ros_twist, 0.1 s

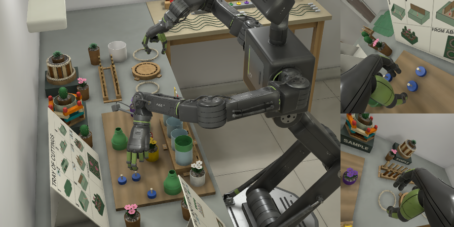R 424 -341 259, 0 0 -100, 91 -42 -1, 46, tips 15 16 124, 24 77 126, 6 77 125, -10 40 66, -21 39 60. L 597 159 99, 0 0 -100, -40 -92 0, 46, tips 15 -16 124, 24 -77 126, 6 -77 125, -10 -40 66, -21 -39 60. Base. Camera 707 1524 1301, -14 -80 -59, -98 20 -4

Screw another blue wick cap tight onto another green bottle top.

right_twist: {linear: {x: -0.003, y: 0.001, z: 0.002}, angular: {x: 0.00, y: 0.00, z: 0.00}}
right_gripper: {position: 0.046}
right_thumb: {thumb_x: 0.000, thumb_y: 0.000, thumb_z: 0.000}
right_index: {index_x: 0.000, index_y: 0.000, index_z: 0.000}
right_middle: {middle_x: 0.000, middle_y: 0.000, middle_z: 0.000}
right_ring: {ring_x: 0.000, ring_y: 0.000, ring_z: 0.000}
right_little: {little_x: 0.000, little_y: 0.000, little_z: 0.000}
left_twist: {linear: {x: 0.009, y: 0.004, z: -0.011}, angular: {x: 0.00, y: -0.06, z: 0.01}}
left_gripper: {position: 0.046}
left_thumb: {thumb_x: 0.000, thumb_y: 0.000, thumb_z: 0.000}
left_index: {index_x: 0.000, index_y: 0.000, index_z: 0.000}
left_middle: {middle_x: 0.000, middle_y: 0.000, middle_z: 0.000}
left_ring: {ring_x: 0.000, ring_y: 0.000, ring_z: 0.000}
left_little: {little_x: 0.000, little_y: 0.000, little_z: 0.000}
cmd_vel: {linear: {x: 0.000, y: 0.000}, angular: {z: 0.00}}
